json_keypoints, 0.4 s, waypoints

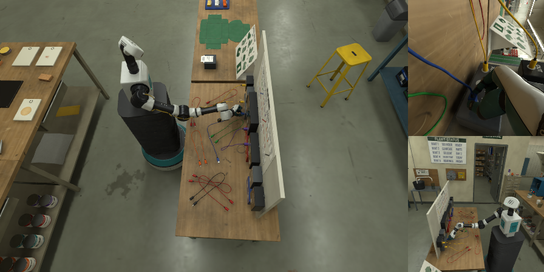R 744 -173 59, 76 -9 -64, 10 99 -2, 3, tips 17 34 124, 16 59 125, 7 45 63, -10 43 56, -22 42 50. Base. Camera 393 -1133 1562, 1 47 -88, 99 -12 -5
{"arm": {"points": [653.0, -162.3, 135.7, 743.0, -184.8, 58.8, 745.4, -161.9, 58.4], "thumb": [17.0, 33.6, 124.1], "index": [16.2, 58.6, 125.2], "middle": [6.9, 44.6, 62.7], "ring": [-9.9, 42.9, 56.0], "little": [-21.9, 42.1, 50.5]}, "base": [0.0, 0.0, 0.000]}

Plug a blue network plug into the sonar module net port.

{"arm": {"points": [662.6, -166.8, 137.1, 753.1, -188.3, 60.6, 755.2, -168.4, 60.2], "thumb": [19.2, 67.4, 108.1], "index": [22.8, 24.6, 106.1], "middle": [6.8, 44.3, 63.4], "ring": [-10.1, 42.7, 55.9], "little": [-21.6, 42.1, 50.4]}}
